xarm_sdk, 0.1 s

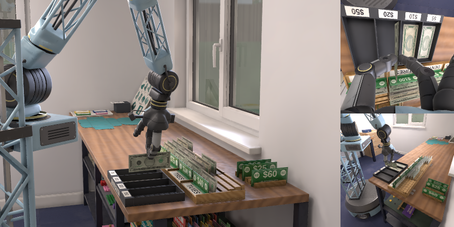R 440 -200 147, 7 26 -96, 59 77 25, 0, tips 0 -12 175, 30 125 157, 0 10 178, -30 125 157. Base. Camera -819 -1223 539, 79 59 -15, 60 -80 0
arm.set_servo_cartesian([439.9, -199.8, 146.6, 165.5, -6.0, 143.8])
arm.set_gripper_position(0)
arm.move_thumb(0.0, -12.0, 175.1)
arm.move_index(30.3, 124.5, 157.2)
arm.move_middle(0.0, 10.3, 177.5)
arm.move_ring(-30.3, 124.9, 156.7)
base.move(0.0, 0.0, 0.0)

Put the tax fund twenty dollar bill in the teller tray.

arm.set_servo_cartesian([443.5, -188.1, 105.5, 164.4, -6.4, 146.0])
arm.move_thumb(0.0, -10.4, 174.6)
arm.move_index(30.3, 124.3, 157.9)
arm.move_middle(0.0, 8.3, 176.9)
base.move(-0.1, 0.0, 0.0)
